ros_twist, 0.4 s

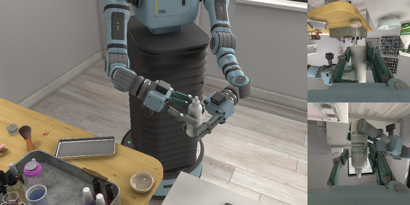R 599 -110 192, 54 77 -34, -82 58 0, 56. L 599 -108 135, 38 -89 -26, 92 39 0, 38. Camera 1219 -423 721, -78 24 -58, 29 96 0

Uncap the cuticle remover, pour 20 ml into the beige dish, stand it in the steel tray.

right_twist: {linear: {x: -0.043, y: -0.058, z: 0.040}, angular: {x: 0.02, y: 0.03, z: 0.00}}
right_gripper: {position: 0.062}
left_twist: {linear: {x: 0.000, y: 0.000, z: 0.000}, angular: {x: 0.00, y: 0.00, z: 0.00}}
left_gripper: {position: 0.027}
